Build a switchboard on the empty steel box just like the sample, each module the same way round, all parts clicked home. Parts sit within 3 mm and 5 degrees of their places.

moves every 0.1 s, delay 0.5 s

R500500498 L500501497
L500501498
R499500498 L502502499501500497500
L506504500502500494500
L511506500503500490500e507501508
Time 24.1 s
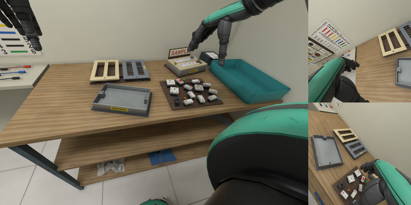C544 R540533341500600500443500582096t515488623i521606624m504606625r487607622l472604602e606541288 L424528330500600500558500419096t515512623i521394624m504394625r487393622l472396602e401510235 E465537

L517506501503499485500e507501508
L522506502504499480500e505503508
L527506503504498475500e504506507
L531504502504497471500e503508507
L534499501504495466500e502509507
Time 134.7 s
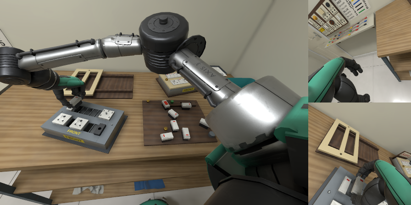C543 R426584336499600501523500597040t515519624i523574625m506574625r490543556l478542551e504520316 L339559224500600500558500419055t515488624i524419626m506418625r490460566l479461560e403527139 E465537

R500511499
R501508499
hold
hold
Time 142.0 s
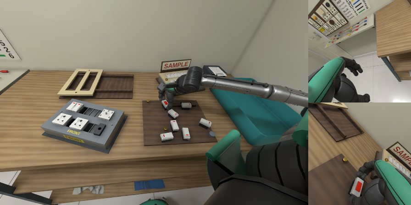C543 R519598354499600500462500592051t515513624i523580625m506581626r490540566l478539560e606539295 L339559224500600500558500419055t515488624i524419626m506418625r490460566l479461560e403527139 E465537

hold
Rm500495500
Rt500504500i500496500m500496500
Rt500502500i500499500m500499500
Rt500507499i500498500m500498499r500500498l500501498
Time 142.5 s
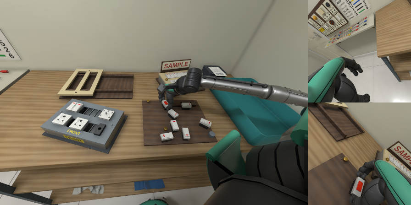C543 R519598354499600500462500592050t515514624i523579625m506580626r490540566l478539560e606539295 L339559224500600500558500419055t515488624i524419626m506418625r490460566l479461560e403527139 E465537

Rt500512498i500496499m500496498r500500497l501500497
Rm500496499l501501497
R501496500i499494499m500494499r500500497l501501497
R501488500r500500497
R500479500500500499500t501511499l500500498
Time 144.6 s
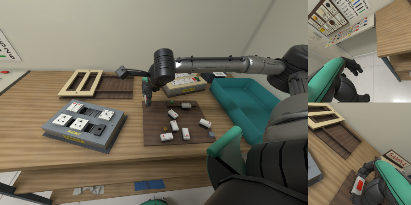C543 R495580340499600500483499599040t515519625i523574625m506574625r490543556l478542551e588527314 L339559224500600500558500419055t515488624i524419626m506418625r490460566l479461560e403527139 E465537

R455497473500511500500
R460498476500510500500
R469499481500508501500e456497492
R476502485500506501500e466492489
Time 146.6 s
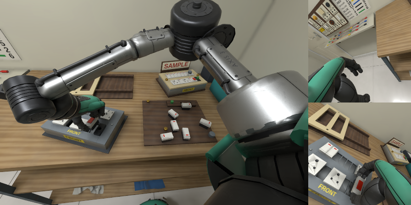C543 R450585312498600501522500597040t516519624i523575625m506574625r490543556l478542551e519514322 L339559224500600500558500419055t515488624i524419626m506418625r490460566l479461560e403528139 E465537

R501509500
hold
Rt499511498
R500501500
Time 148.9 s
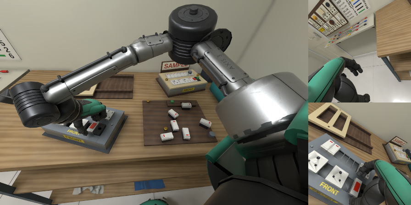C543 R450587312498600499522501597057t515511624i523581625m506585626r490541564l478540557e519516322 L339559224500600500558500419055t515488624i524419626m506418625r490460566l479461560e403527139 E465537

R501512499
R501515499499500500500i500501500
R501515499
R500511500
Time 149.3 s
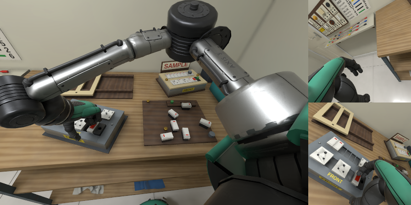C543 R448585305497600493522508597054t515512624i523581625m506582625r490540566l479540559e517515322 L339559224500600500558500419055t515488624i524419626m506418625r490460566l479461560e403528140 E465537

Rm501501501
Ri501501501
Ri501502501m501501502
R501507499
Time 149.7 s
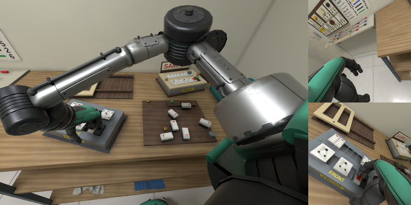C543 R448589305497600494523507597054t515512624i523581625m506581624r490540566l478539559e516517322 L339559224500600500558500419055t515488624i524419626m506418625r490460566l479461560e403528140 E465537

R500502499
R500495500i500502501
R500486501
R500481501i500499500
R501484499m500500499e504490499
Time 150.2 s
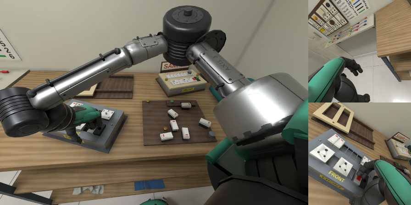C543 R448589305497600495523506597054t515512624i524581625m506581625r490540566l478539559e515517322 L339559224500600500558500419055t515488624i524419626m506418625r490460566l479461560e403528140 E465537

R501490499
hold
hold
hold
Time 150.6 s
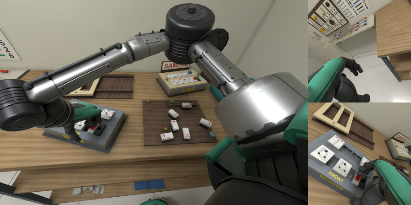C543 R448584304497600492522508597055t515512624i524583626m507582626r490540566l478539559e517515321 L339559224500600500558500419055t515488624i524419626m506418625r490460566l479461560e403527139 E465537

hold
R500497500e500503501 L500497500e500495500
R500491500e502509503 L500491500e501485498
R500482500501500501500e504509502 L501483499e502475497
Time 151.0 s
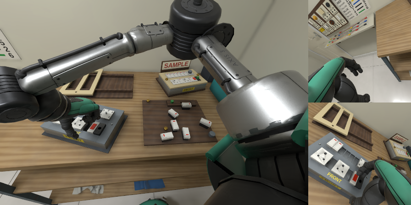C543 R448581304497600492522509597054t515512624i524581626m507582625r490540566l478539559e518513321 L339559224500600500558500419055t515488624i524419626m506418625r490460566l479461560e403527139 E465537

R501476500e504504500 L502475499501500500500e503467497
R501472499e504503499 L502472499e501469499
R500474499e503501498 L500473500e500473499
R499476500e502497496 L499475501e500474499
R499479500e502496496 L500479501e500474499
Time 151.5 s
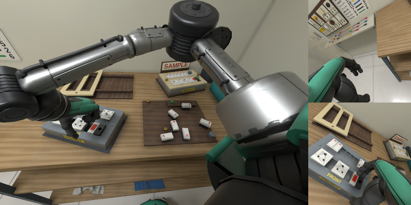C543 R448581304497600492522509597054t515512624i524581626m507582625r490540566l478539559e518516322 L339559224500600500558500419055t515488624i524419626m506418625r490460566l479461560e403527140 E465537

R500479500e502497496 L500479500e500475499
R501481500e502497495 L500480500e500476499
R500481500e502492495 L500481500e500475500
R500484500500500500500e502487495 L500484501e500475500
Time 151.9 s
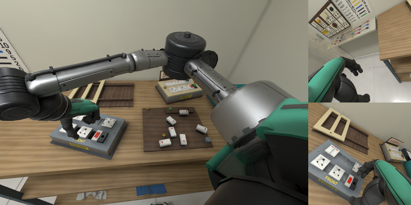C541 R445580308496600493522508597054t515512624i524581626m507582625r490540566l478539559e517528325 L336558227500600501558501419055t515488624i524419626m506418625r490460566l479461560e401525142 E465537

R500490500e502488497 L500491501499500500500e500480500
R500498500 Le500490500
L500501500
hold
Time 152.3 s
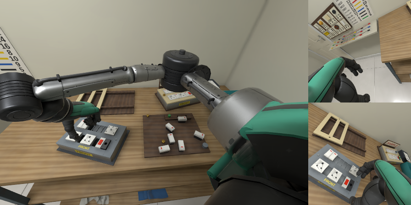C540 R443582310497600493522508597054t515512624i524581626m507582625r490540566l478539559e515536326 L334559230501600501559500419055t515488624i524419626m506418625r490460566l479461560e399525145 E465537

hold
hold
B501502500
B504510500
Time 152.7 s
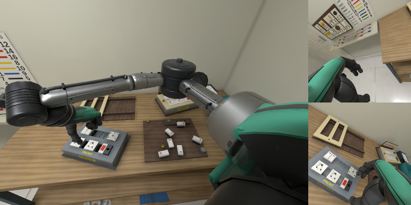C539 R442585312497600492522508597054t515512624i524581626m507582625r490540566l478539559e515540327 L333563232501600500559500419055t515488624i524419626m506418625r490460566l479461560e398525147 E465537

B509523500
B514536500
R493500498500500499500 B518547501
B520555501
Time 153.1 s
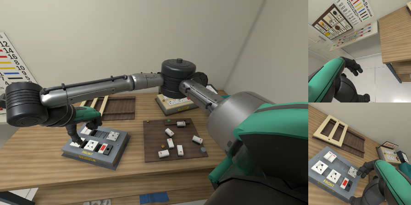C539 R442585312497600493522508597054t515512624i524581626m507582625r490540566l478539559e515540327 L333563232500600500559500419055t515488624i524419626m506418625r490460566l479461560e398525146 E465537

B522560501
B523561501
B522559501
B520553501
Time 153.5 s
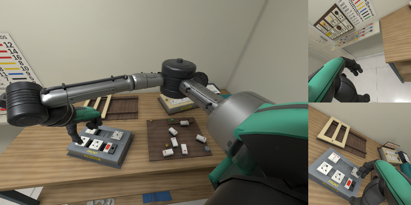C539 R442585312496600492522508597054t515512624i524581626m507582625r490540566l478539559e510540326 L333562232500600500559500419055t515488624i524419626m506418625r490460566l479461560e394524145 E465537

B519546499
B515536499
B508522500
hold
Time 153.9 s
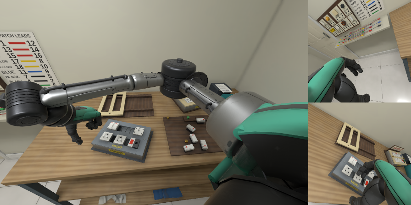C539 R442585312497600492522508597054t515512624i524581626m507582625r490540566l478539559e515540327 L333563232500600500559500419055t515488624i524419626m506418625r490460566l479461560e398525147 E465537

hold
hold
hold
hold
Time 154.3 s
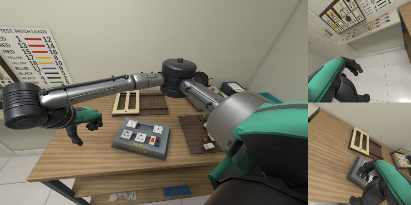C540 R445585309498600492522508597054t515512624i524581626m507582625r490540566l478539559e519539322 L336564229501600499559499419055t515488624i524419626m506418625r490460566l479461560e405522139 E465537

hold
hold
hold
hold
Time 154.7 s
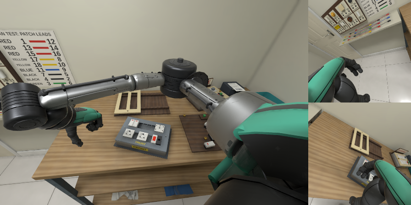C540 R444584309497600493522508597054t515512624i524581626m507582625r490540566l478539559e517539323 L335562229500600500559500419055t515488624i524419626m506418625r490460566l479461560e402523140 E465537

hold
R506502502500497500500t500499500i500501500e507495503
R513503503500494500500e516494506
R523505507501490500500e528497509 L502501497
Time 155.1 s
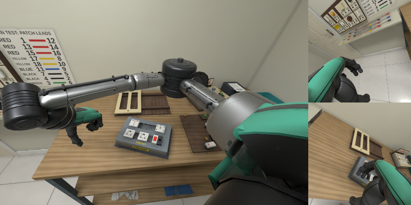C540 R444585309497600492522508597054t515512624i524581626m507582625r490540566l478539559e518539324 L335563229501600500559500419055t515488624i524419626m506418625r490460566l479461560e404523141 E465537

R531507510501486500500e538500510 L503500498
R538509513501483500500e550501510
R541510515501481500500e558501507
R542510515501480500500e563501502
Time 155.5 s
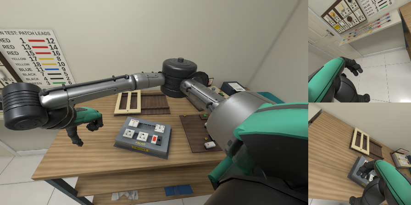C540 R445585309497600492521508597054t515512624i524581626m507582625r490540566l478539559e519539324 L335562229501600500559499419055t515488624i524419626m506418625r490460566l479461560e403522140 E465537

R542510515500480500500e566502496
R542510514500480500500e568502490
R542511515501480500500e567502483
R542510515501480501500e565501475
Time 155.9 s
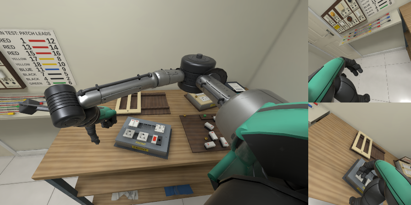C540 R458588315498600493499507600055t515511624i524582626m507582625r490540566l478539559e541537328 L335562229501600500559500419055t515488624i524419626m506418625r490460566l479461560e403522140 E465537

R542510514501480501500
R543511512501480500500
R544511511501480500500
R544510510501480501500
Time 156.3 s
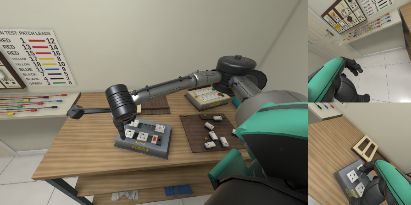C540 R475592321500600494470506595055t515511624i524582626m507582625r490540566l478539559e570537324 L336562229501600500559500419055t515488624i524419626m506418625r490460566l479461560e403522140 E465537

R544510508501480501500
R544511506500480501500
R544511504500480500500e522497464
R545511502501480501500
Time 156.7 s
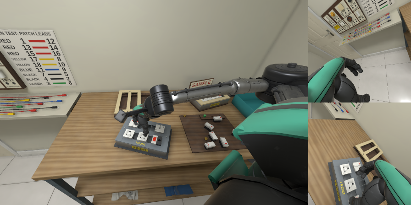C540 R490596327501600496447504585055t515511624i524582626m507582625r490540566l478539559e590538313 L335563229501600500559500419055t515488624i524419626m506418625r490460566l479461560e403523140 E465537

R545510501501480501500
R546510499501479501500
R545511497500479500500e505500484
R546511495500479500500e503506487
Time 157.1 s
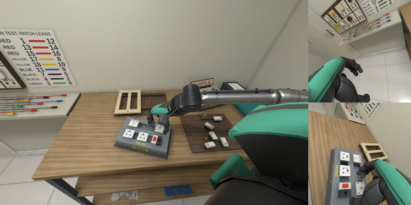C540 R508600331502600497425503567055t515511624i524582626m507582625r490540566l478539559e608535292 L335563229501600500559500419055t515488624i524419626m506418625r490460566l479461560e403523140 E465537

R546511495500479501500
R546511495500479501500
R545511495500479500500
R545511495500479500500
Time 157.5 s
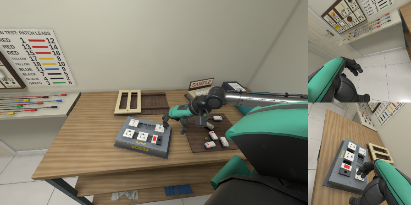C540 R526604331502600498410502543055t515511624i524582626m507582625r490540566l478539559e616532274 L336562229501600500559500419055t515488624i524419626m506418625r490460566l479461560e403522140 E465537

R544511495500480500500
R540511495500482500500
R534511496500484500500
R525515497500488500500
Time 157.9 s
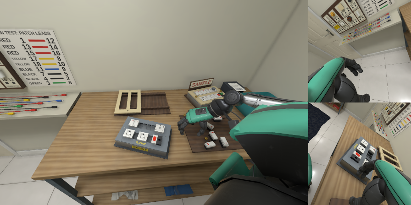C540 R546608330501600499401501512055t515511624i524582626m507582625r490540566l478539559e618534262 L335562229501600500559500419055t515488624i524419626m506418625r490460566l479461560e403522140 E465537

R518520497500491499500e498506520
R511521498500495499500e498507519
R505517499
R502510499
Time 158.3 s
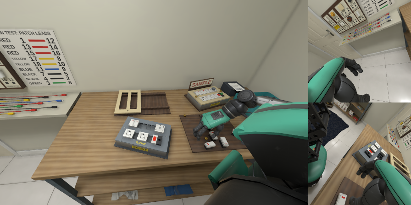C540 R563613328500600500401500486055t515511624i524582626m507582625r490540566l478539559e618536260 L335562229501600500559500419055t515488624i524419626m506418625r490460566l479461560e403522140 E465537

hold
hold
hold
hold
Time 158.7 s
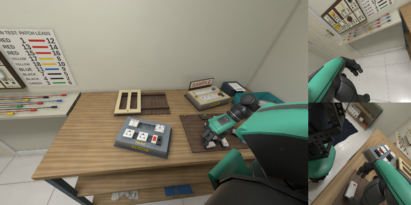C540 R569619327500600500403500476055t515511624i524582626m507582625r490540566l478539559e618538262 L335562229501600500559500419055t515488624i524419626m506418625r490460566l479461560e403522140 E465537

R500501499
R500502498
hold
R501501498
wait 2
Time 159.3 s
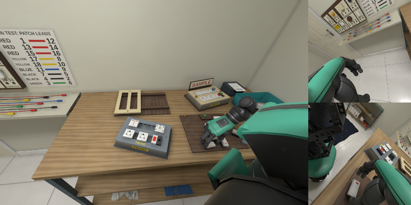C540 R570622327500600500403500476055t515511624i524582626m507582625r490540566l478539559e618538263 L335563229501600500559500419055t515488624i524419626m506418625r490460566l479461560e403522140 E465537

R501503500
R502505502
R501509501
R501512500
R501512499
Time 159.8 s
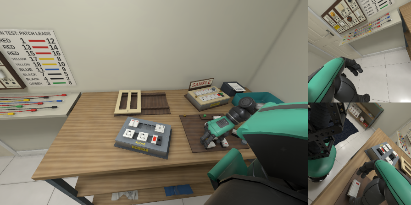C540 R570622327500600500403500476055t515511624i524582626m507582625r490540566l478539559e618538263 L335563229501600500559500419055t515488624i524419626m506418625r490460566l479461560e403522140 E465537

R501510499
R501507499
R501504499
hold
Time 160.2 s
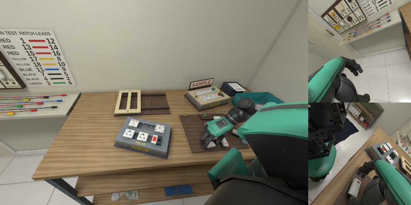C540 R570624328500600500403500476055t515511624i524582626m507582625r490540566l478539559e617538264 L335563229501600500559500419055t515488624i524419626m506418625r490460566l479461560e403522140 E465537

hold
R501501498t500503500i500498500m500497500
Rt500509500i500492500m500492500
Rt500502500i500499500m500499500
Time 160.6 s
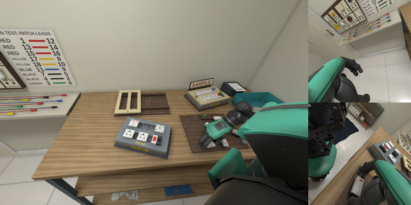C540 R570628328500600500403500476055t515511624i524582626m507582625r490540566l478539559e617539266 L335563229501600500559500419055t515488624i524419626m506418625r490460566l479461560e403522140 E465537

Rt500506499i499497499m499497499r500500499l501500499
Rt500503500i500495500m500496500r500501500l501500500
Rt500504500i500495500m500495500
Rt500498500i500495500m500501500
Rt500504500i500500499m499500500
Rt501509499i499498499m500498499r500500498l500500498
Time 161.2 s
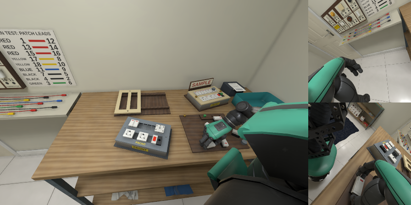C540 R570628328501600500403500476047t515516624i524578626m507578625r490540566l478539559e617539266 L335563229501600500559500419055t515488624i524419626m506418625r490460566l479461560e403522140 E465537

Rt501514498i499497499m500495499r500500497
R501500499t501511498i499495500l501500497
R501493499t501511498i500493499m500494499r500500497
R501485499r500500497l501501497
